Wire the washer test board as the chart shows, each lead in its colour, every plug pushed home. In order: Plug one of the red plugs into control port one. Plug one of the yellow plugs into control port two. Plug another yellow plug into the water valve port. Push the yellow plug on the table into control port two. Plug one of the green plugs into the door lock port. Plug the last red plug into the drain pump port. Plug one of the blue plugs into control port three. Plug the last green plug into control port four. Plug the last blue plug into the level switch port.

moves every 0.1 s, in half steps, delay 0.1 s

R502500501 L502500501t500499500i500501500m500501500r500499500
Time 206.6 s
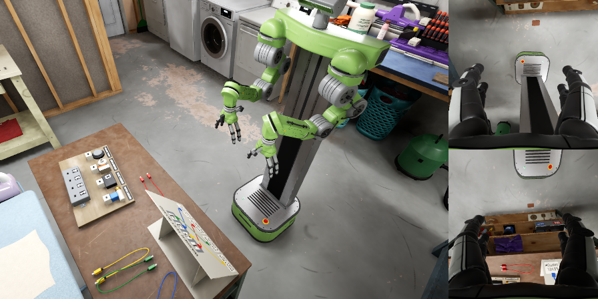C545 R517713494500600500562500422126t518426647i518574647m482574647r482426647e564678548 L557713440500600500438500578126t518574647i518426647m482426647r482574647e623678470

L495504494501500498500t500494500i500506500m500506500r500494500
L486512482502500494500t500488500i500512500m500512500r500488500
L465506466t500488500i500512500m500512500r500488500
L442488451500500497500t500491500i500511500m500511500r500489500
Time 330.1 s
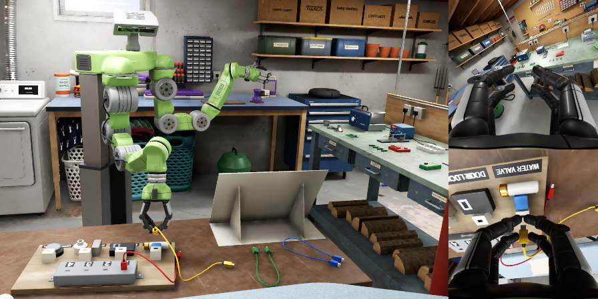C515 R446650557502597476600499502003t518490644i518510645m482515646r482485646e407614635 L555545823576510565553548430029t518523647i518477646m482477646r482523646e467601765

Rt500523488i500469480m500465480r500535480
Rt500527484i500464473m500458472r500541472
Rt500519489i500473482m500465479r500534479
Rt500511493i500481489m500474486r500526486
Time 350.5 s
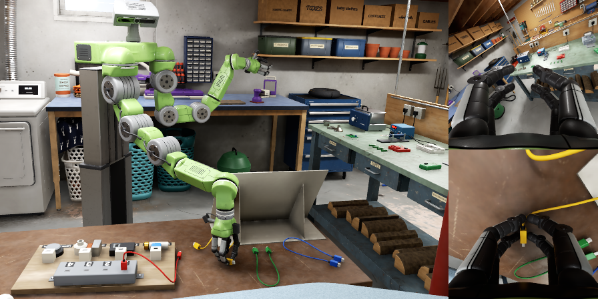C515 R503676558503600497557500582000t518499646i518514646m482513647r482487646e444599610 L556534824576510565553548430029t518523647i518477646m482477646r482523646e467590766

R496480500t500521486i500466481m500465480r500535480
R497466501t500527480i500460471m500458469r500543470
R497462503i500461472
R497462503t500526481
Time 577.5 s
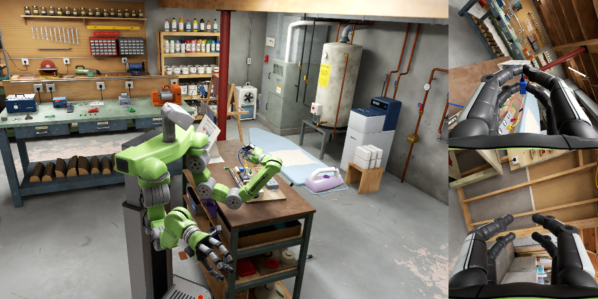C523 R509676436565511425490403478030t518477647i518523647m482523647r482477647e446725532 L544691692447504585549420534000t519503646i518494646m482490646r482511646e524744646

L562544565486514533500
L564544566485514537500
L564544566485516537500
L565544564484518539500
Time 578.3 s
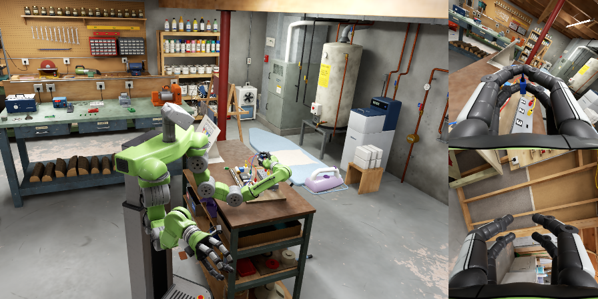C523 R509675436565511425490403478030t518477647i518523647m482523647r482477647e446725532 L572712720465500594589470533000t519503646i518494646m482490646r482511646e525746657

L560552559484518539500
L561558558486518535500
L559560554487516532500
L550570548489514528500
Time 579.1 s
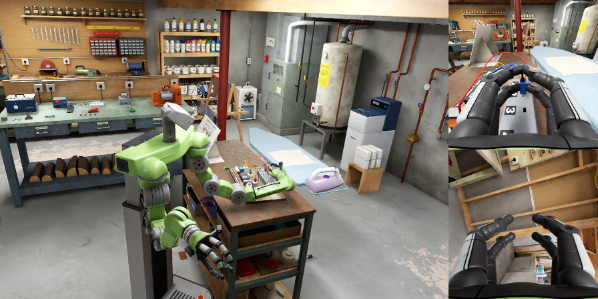C523 R509675437565511425490403478030t518477647i518523647m482523647r482477647e446725532 L590741737477503597597506523000t519503646i518494646m482490646r482511646e528747664

L500538500
L497518501
L497504501
hold
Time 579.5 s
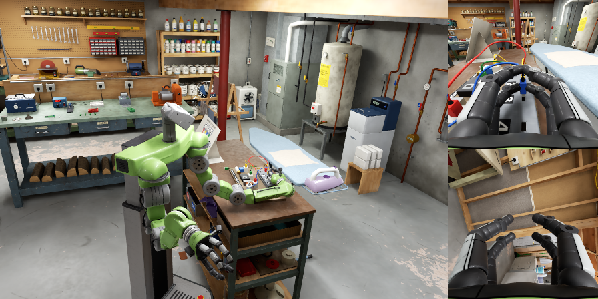C523 R509675437565511425490403478030t518477647i518523647m482523647r482477647e446725532 L590746737478503597597506522000t519503646i518494646m482490646r482511646e528749664

hold
hold
L498498499
L499498497
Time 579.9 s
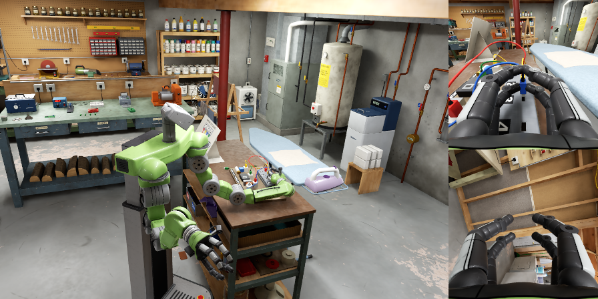C523 R509675437565511425490403478030t518477647i518523647m482523647r482477647e446725532 L590746737478503598597506522000t519503646i518494646m482490646r482511646e528749664

hold
hold
hold
hold
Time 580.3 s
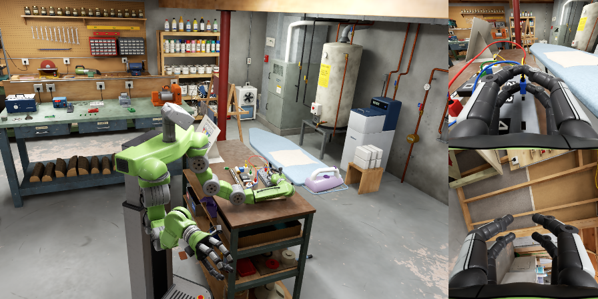C523 R509675437565511425490403478030t518477647i518523647m482523647r482477647e446725532 L590746736478503598597506522000t519503646i518494646m482490646r482511646e528749664

hold
hold
hold
hold
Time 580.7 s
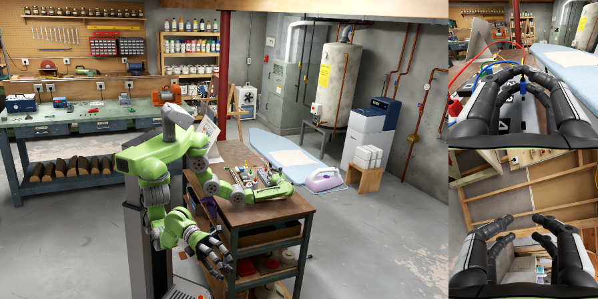C523 R509675437565511425490403478030t518477647i518523647m482523647r482477647e446725532 L590746736478503598597506522000t519503646i518494646m482490646r482511646e528749664

hold
hold
hold
hold
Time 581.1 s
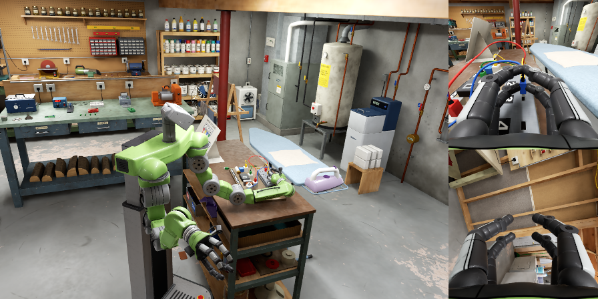C523 R509675437565511425490403478030t518477647i518523647m482523647r482477647e446725532 L590746736478503598597506522000t519503646i518494646m482490646r482511646e528749664

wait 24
L497504501501500498500
L496510500
L496508500501500498500
L497502501
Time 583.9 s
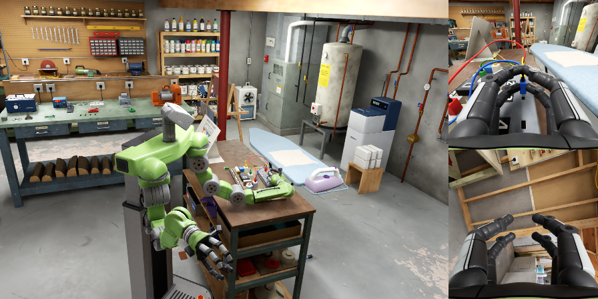C523 R509675437565511425490403478030t518477647i518523647m482523647r482477647e446725532 L590748736478503598597505522000t519503646i518494646m482490646r482511646e527749664

hold
hold
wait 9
L498502499
L498506499500498500500
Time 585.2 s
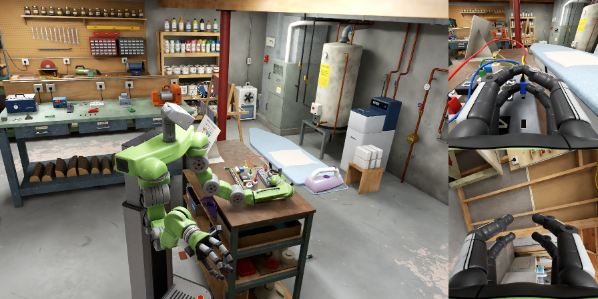C523 R509675437565511425490403478030t518477647i518523647m482523647r482477647e446725532 L590748736478503598597505522000t519503646i518494646m482490646r482511646e527749664

L497508501
L497508501
L497510501r500459471
L497516501
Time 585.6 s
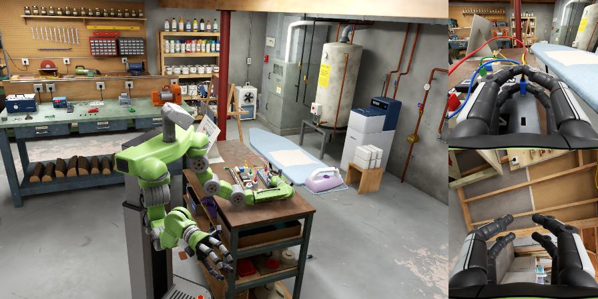C523 R509676436565511425490403478030t518477647i518523647m482523647r482477647e446725532 L590750736477502597597504523000t519503646i518494646m482490646r482511646e528749664

L497520501
L497526501
L499530502
L498532504
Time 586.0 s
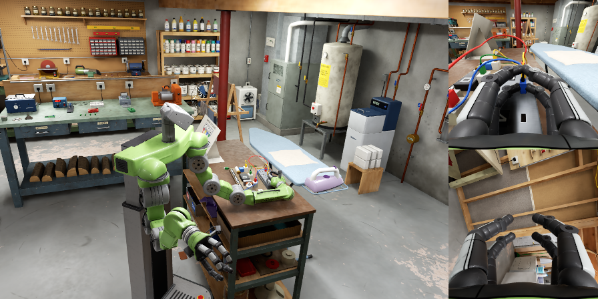C523 R509676436565511425490403478030t518477647i518523647m482523647r482477647e446725532 L590752736477501597597503523000t519503646i518494646m482489646r482510646e528749664

L496528503497500501500
L496526503
L498520504
L498514504
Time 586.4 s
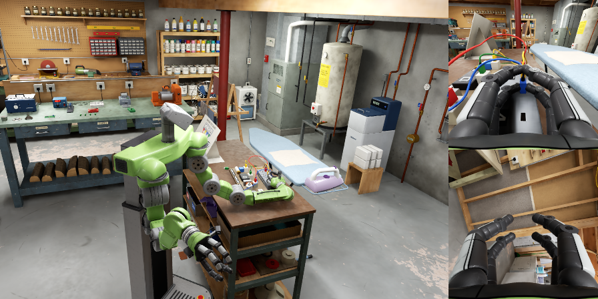C523 R509676436565511425490403478030t518477647i518523647m482523647r482477647e446725532 L590752736478501597597503522000t519503646i518494646m482489646r482510646e528749664

L496506503
L496502503
L497500501
hold
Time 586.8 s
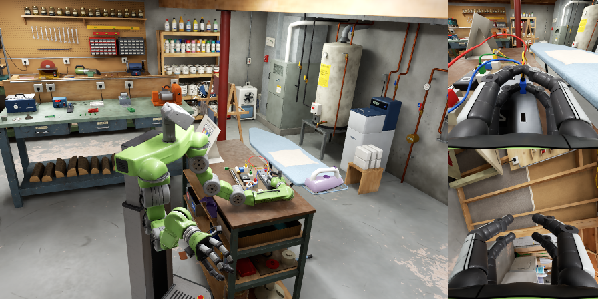C523 R509676436565511425490403478030t518477647i518523647m482523647r482477647e446725532 L590751736477502597597504522000t519503646i518494646m482490646r482511646e528749664

hold
L497502501
Li500541468m500541471r500460472
Lt500480486i500531479m500531481r500469481
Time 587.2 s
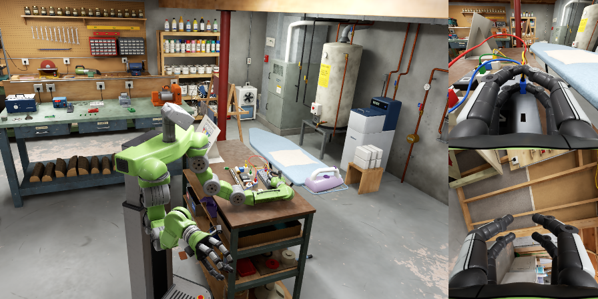C523 R509675436565511425490403478030t518477647i518523647m482523647r482477647e446725532 L590751736477502597597504522000t519503646i518494646m482490646r482511646e528749664

Lt500499496i500507494m500510495r500490495
Lt500514500i500489500m500494500r500506500
Lt500515501i500486501m500491501r500509501
Lt500513502m500490501r500509501
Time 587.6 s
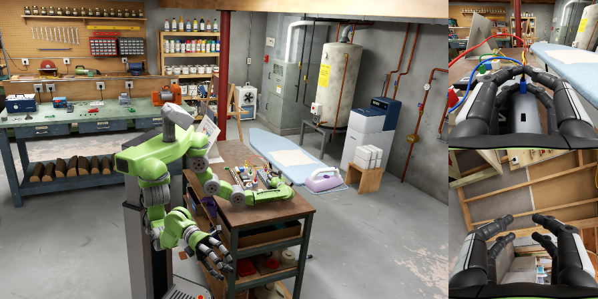C523 R509675436565511425490403478030t518477647i518523647m482523647r482477647e446725532 L590752736477503597597504523009t519514646i518489645m482486646r482515646e528749664

Lt500505501m500494501r500506501
Lm500498500r500502500
L499496497t500502500i500496500m500498500r500502500
L504494478t500508500i500491500m500493500r500507500
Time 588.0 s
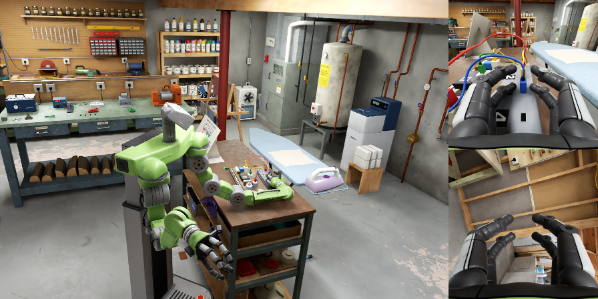C523 R509675437565511425490403478030t518477647i518523647m482523647r482477647e446725532 L590752736477503597597504523023t519519647i518481647m482480647r482520646e528749664

L509488453t500514500i500486500m500487500r500513500
L515468436t500514500i500485500m500486500r500514500
L517446426
L520424419
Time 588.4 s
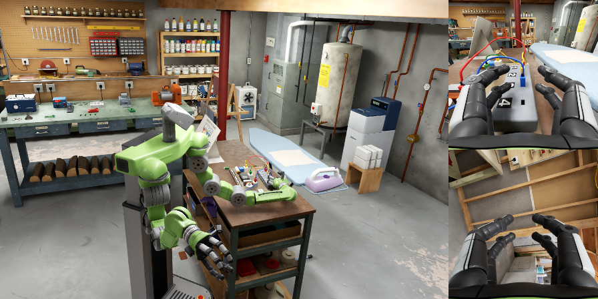C523 R509675437565511425490403478030t518477647i518523647m482523647r482477647e446725532 L593745723478503597597504522052t519534647i518466647m482467647r482534647e530747658

L520412421498498495500i500498500
L514398438494490480500t500501500
L502396468490482464500t500497500i500503500m500503500r500497500
L483412521489476453500t500491500i500508500m500509500r500491500
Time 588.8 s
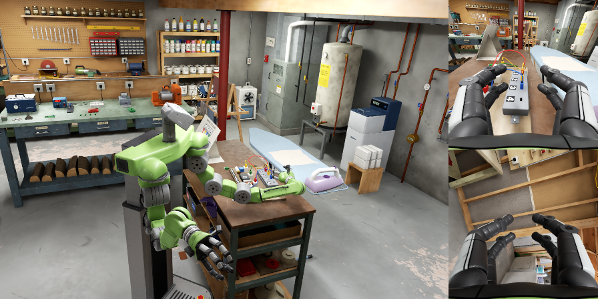C523 R509676436565511425490403478030t518477647i518523647m482523647r482477647e446725532 L596722710471512595594487530053t519534647i518465647m482466647r482534647e538735653

L463436569490470447500t500488500i500512500m500512500r500488500
L447454588492468443500t500496499i500505499m500505499r500495499
L441466587492466441500t500486496i500521494m500520494r500480494
L437476578495464445500t500497500i500503500m500503500r500497500
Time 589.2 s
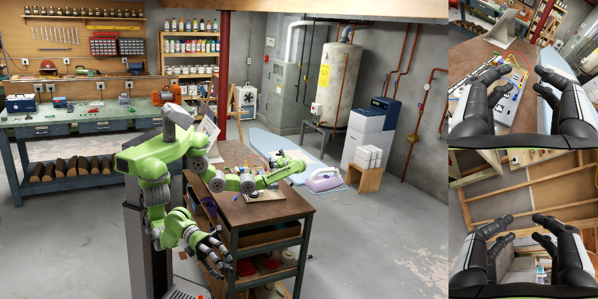C523 R509675437565511425490403478030t518477647i518523647m482523647r482477647e446725532 L586715726460531586575457550033t519525646i518476645m482476646r482524645e541727664

L435482571499462446500t500493499i500510498m500510498r500490498
L441488559500466453500t500484495i500520492m500521492r500479492
L447492548501470461500t500503501i500496502m500496502r500504502
L447498541500470462500
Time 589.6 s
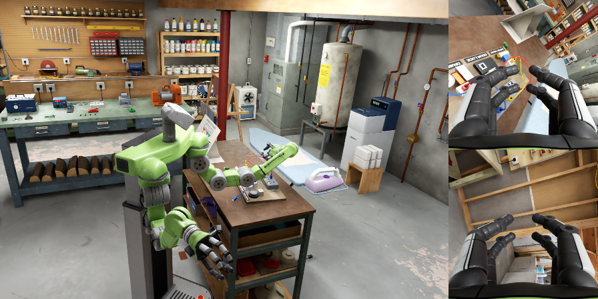C523 R509675437565511425490403478030t518477647i518523647m482523647r482477647e446725532 L574713739453547575540436565003t519511643i518492641m482493641r482507641e537719674

L439500544502464459500t500512504
L433500548503458455500
L436496547505456452500m500497500
L444490544510456451500
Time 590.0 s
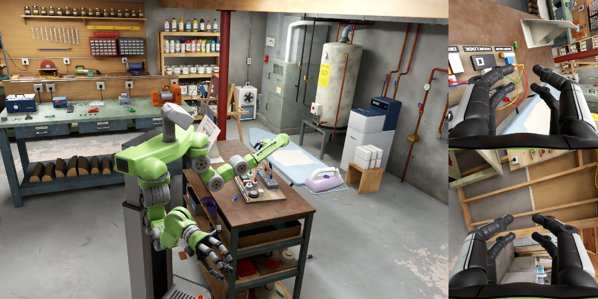C523 R509675437565511425490403478030t518477647i518523647m482523647r482477647e446725532 L560713749451561562496428569030t519523647i518477647m482478647r482522647e527705681

L451484543512456451500
L455482543514456451500
L455486543513456453500
L454490540512454455500
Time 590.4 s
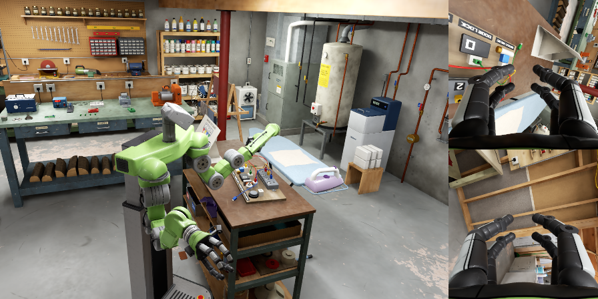C523 R509675437565511425490403478030t518477647i518523647m482523647r482477647e446725532 L550711758456573553449432552030t519523647i518477647m482477647r482522647e521700688

L455498539512452455500
L456504537510450456500
L457512535509450458500
L457520535508448460500
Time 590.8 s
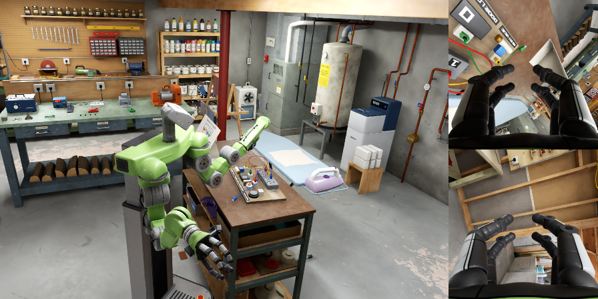C523 R509675437565511425490403478030t518477647i518523647m482523647r482477647e446725532 L542712766464582543415451522030t519523647i518477647m482477647r482522647e515699694

L458530533504446462500
L460538530501444465500
L461546526500442467500
L463552527497442470500
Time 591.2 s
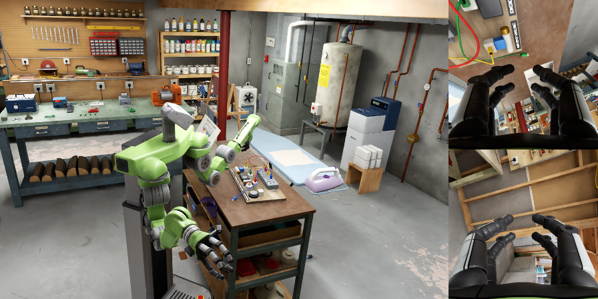C523 R509675437565511425490403478030t518477647i518523647m482523647r482477647e446725532 L533721773471590531405476481030t519523647i518477647m482477647r482522647e509701701

L464558525496440471500
L463562522494440475500
L466566520491440476500
L469562523491438478500
